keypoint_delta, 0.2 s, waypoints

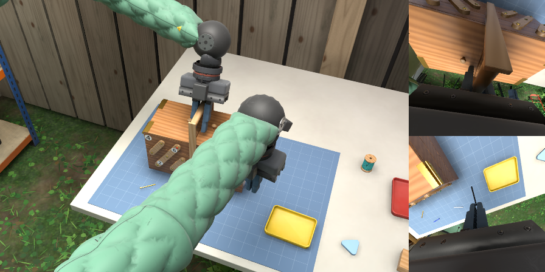R 107 738 571, 1 100 3, 84 0 -54, 3. L -12 716 737, -14 90 -41, 95 0 -32, 16. Camera 880, 0 71 70, 100 0 0

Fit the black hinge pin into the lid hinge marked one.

R491497504501499496496499506 L500504502484499502513499492
